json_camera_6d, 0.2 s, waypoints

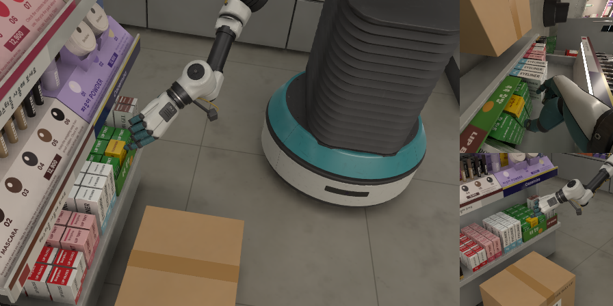R -243 -44 1117, -83 31 47, -15 69 -71, 44, tips 15 6 124, 15 87 126, 6 44 74, -10 40 66, -22 39 60. Camera 1146, 10 -71 -70
{"arm": {"position": [-0.243, -0.044, 1.117], "rotation": [0.541, 0.658, 0.524, -0.148, 0.688, -0.710], "gripper": 0.044, "thumb": [0.015, 0.006, 0.124], "index": [0.015, 0.087, 0.126], "middle": [0.006, 0.044, 0.074], "ring": [-0.010, 0.040, 0.066], "little": [-0.022, 0.039, 0.060]}}

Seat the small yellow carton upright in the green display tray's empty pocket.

{"arm": {"position": [-0.198, -0.044, 1.111], "rotation": [0.540, 0.658, 0.524, -0.151, 0.688, -0.710], "gripper": 0.044, "thumb": [0.015, 0.006, 0.124], "index": [0.015, 0.087, 0.126], "middle": [0.006, 0.044, 0.074], "ring": [-0.010, 0.040, 0.066], "little": [-0.022, 0.039, 0.060]}}
